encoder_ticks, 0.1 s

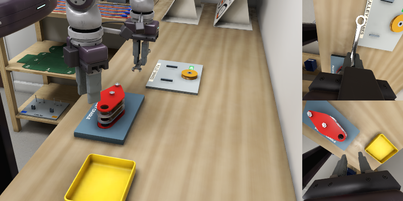R joints -8 27 25 106 -1 22 133, 407 -144 148, -1 -1 -100, 83 -56 -1, 36. L joints -4 36 25 103 0 17 99, 417 166 104, -1 0 -100, 100 10 -1, 13. Torso joints 860. Base. Camera 725 -704 517, -25 82 -52, 95 32 4
1960,2359,2337,3255,2037,2297,3561,36,2007,2460,2330,3216,2046,2241,3179,13,860,0,0,2048

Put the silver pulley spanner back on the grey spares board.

1863,2391,2338,3225,2042,2295,3681,36,2085,2514,2306,3145,2034,2281,3112,0,860,0,0,2048
